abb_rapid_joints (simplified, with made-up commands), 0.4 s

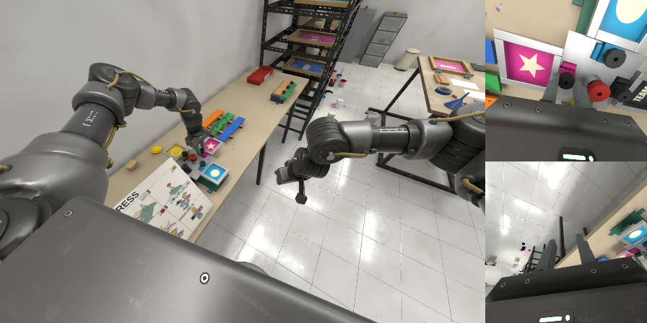R joints 92 8 -104 111 -70 -21 159, 481 -14 203, 29 17 -94, -54 84 -1, 38. L joints 92 38 -129 71 -54 12 -152, 580 424 104, 0 0 -100, -99 15 0, 27. Torso joints 889. Base. Head 20 52. Camera 120 26 729, 58 21 -78, 34 -94 0
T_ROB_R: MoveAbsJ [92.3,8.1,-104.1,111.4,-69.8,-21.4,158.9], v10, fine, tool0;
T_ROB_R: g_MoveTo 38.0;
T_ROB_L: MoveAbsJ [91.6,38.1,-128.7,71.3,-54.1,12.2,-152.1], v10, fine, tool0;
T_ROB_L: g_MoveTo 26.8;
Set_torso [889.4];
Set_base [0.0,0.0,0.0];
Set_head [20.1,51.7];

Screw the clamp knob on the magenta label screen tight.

T_ROB_R: MoveAbsJ [92.4,8.1,-104.1,111.5,-69.9,-21.4,159.0], v10, fine, tool0;
T_ROB_L: MoveAbsJ [88.3,39.5,-120.4,69.7,-59.8,8.8,-121.3], v100, fine, tool0;
T_ROB_L: g_MoveTo 37.8;
Set_head [19.9,51.7];
